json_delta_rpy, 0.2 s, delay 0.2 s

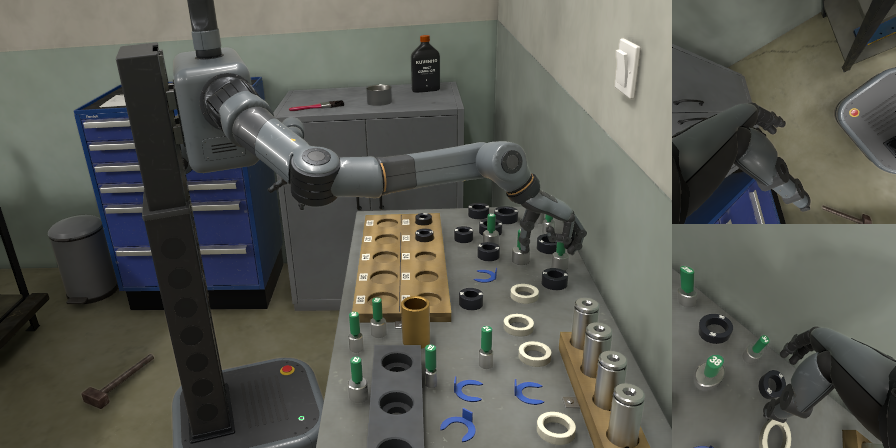R 640 -553 932, -1 1 -100, 96 -28 -1, 72, tips 16 2 124, 28 91 124, 6 91 125, -13 40 67. L 239 316 776, -62 9 -78, -78 -5 62, 96, tips 17 13 122, 29 -106 123, 6 -107 125, -18 -107 121. Base. Camera -12 -1564 1543, 19 89 -42, 97 -24 -8

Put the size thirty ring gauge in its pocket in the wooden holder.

{"right": {"position": {"x": 0.8, "y": -2.0, "z": -8.9}, "rotation": {"roll": -0.3, "pitch": 0.1, "yaw": -0.3}}}
